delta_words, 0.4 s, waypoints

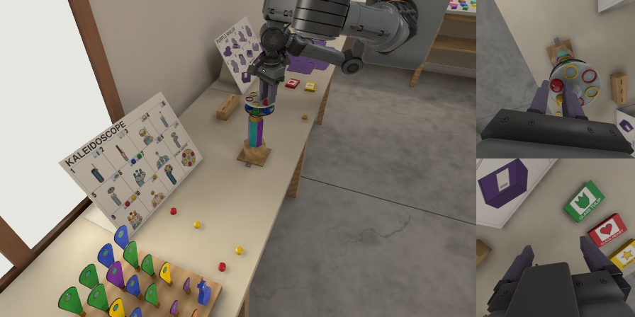R 178 685 1403, -11 98 15, 84 1 55, 94. L 99 517 887, 0 100 0, -60 0 80, 29. Base. Camera 778, 0 67 74, 100 1 0

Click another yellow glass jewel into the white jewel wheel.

R right 0 L left 18 up 32 near 26 tipleft 1 B500500500
